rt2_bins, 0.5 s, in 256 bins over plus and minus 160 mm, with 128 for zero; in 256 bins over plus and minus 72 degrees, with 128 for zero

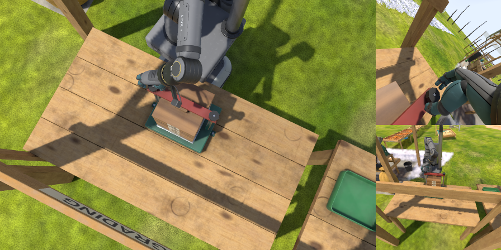R 346 93 360, 1 0 -100, 36 -93 0, 44, tips 13 11 104, 18 67 105, 3 67 105. Base. Camera 501 324 1276, -13 -7 -99, -58 82 1

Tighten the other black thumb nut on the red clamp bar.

0 128 127 124 128 128 97 117 128 128 128 128 128 128 128 128 128 128 128 128
